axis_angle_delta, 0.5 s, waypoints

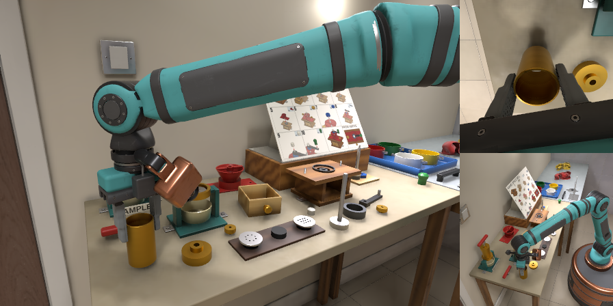R 300 755 73, 0 0 -100, 58 -81 0, 52. Camera -158 638 344, 96 -10 -27, -10 -99 1

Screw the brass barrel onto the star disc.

position: 4.2 -3.0 9.2; rotation: 0.04 -0.05 1.00 5.7; gripper: 4.2
